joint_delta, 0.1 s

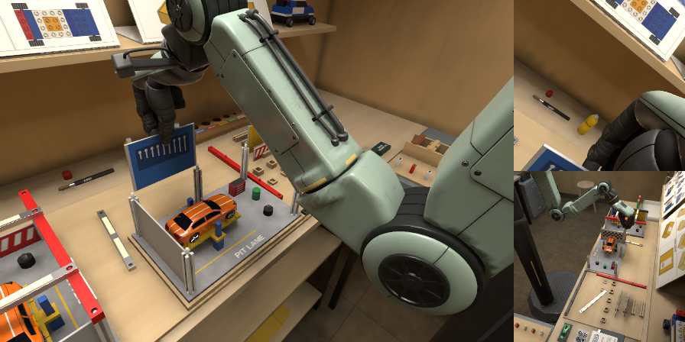R joints 37 5 124 -11 -88 10, 469 -318 1036, 2 -8 -100, 63 -78 8, 0, tips 19 46 148, 30 62 149, 8 65 150, -14 52 67. Torso joints 763. Base. Camera 326 148 1292, -6 -82 -57, -100 2 8

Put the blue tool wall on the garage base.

R499495495499509503500t502510497i499494498m500496498r500500500 B500500500
